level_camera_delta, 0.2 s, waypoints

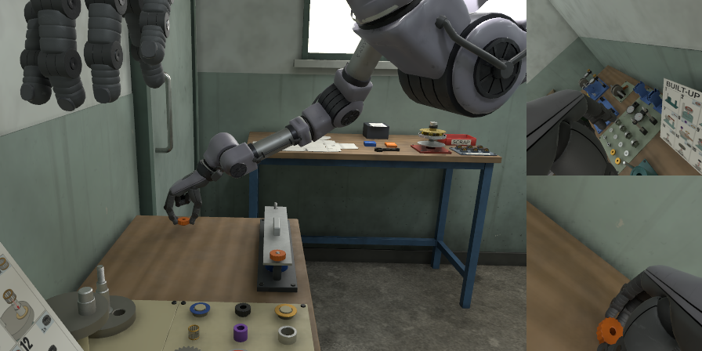R -206 447 1123, -4 100 0, -100 -4 1, 27, tips 15 25 124, 22 67 125, 5 67 125, -12 41 58, -27 38 54. L -97 19 295, 0 100 0, 22 0 98, 96, tips 15 12 123, 26 -105 124, 5 -106 125, -16 -106 122, -40 -102 103. Base. Camera 484, 1 27 96, 100 -2 0

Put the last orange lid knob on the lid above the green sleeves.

R524475505500507500485t503523493i499489497m500488496r500500498l500501498 L500500501500500500500
